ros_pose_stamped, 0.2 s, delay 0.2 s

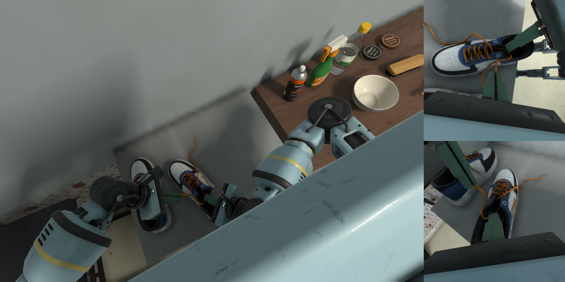R 389 5 95, 59 37 -71, 53 -85 0, 0. L 446 84 120, -30 -39 -87, -95 24 22, 3. Base. Camera 307 -37 744, 33 -11 -94, -59 -80 -11
right_pose: {position: {x: 0.3890, y: 0.0049, z: 0.0947}, orientation: {x: -0.890, y: -0.254, z: -0.363, w: 0.104}}
right_gripper: {position: 0.0000}
left_pose: {position: {x: 0.4458, y: 0.0845, z: 0.1204}, orientation: {x: 0.615, y: -0.746, z: 0.058, w: 0.249}}
left_gripper: {position: 0.0032}
base: {forward: 0.0000, left: 0.0000, turn_left: 0.000}

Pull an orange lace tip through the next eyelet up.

right_pose: {position: {x: 0.3891, y: 0.0052, z: 0.0949}, orientation: {x: -0.890, y: -0.254, z: -0.363, w: 0.104}}
left_pose: {position: {x: 0.4452, y: 0.0798, z: 0.1204}, orientation: {x: 0.615, y: -0.746, z: 0.058, w: 0.249}}
left_gripper: {position: 0.0060}
